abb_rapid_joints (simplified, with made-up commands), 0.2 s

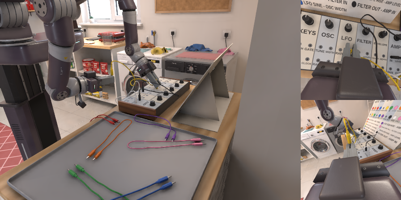R joints 21 52 60 92 -75 -90 -24, 353 -70 1023, 56 82 -10, 82 -57 -1, 2. L joints -2 54 30 94 -21 -39 1, 529 119 936, 60 -25 -76, -38 -92 0, 10. Torso joints 879. Base. Camera 655 -826 1286, -16 89 -42, 99 16 -3
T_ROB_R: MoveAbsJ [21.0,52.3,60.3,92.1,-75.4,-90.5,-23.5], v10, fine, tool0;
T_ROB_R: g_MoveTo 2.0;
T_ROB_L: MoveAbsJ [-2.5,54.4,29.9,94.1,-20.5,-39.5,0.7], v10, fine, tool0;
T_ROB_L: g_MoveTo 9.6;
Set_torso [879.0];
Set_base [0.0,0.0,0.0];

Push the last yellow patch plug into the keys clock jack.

T_ROB_R: MoveAbsJ [20.8,52.5,60.1,91.9,-75.2,-90.4,-23.2], v10, fine, tool0;
T_ROB_R: g_MoveTo 0.0;
T_ROB_L: MoveAbsJ [-2.4,56.2,30.1,92.7,-20.4,-39.9,0.4], v40, fine, tool0;
T_ROB_L: g_MoveTo 0.0;
Set_base [0.0,0.1,0.0];
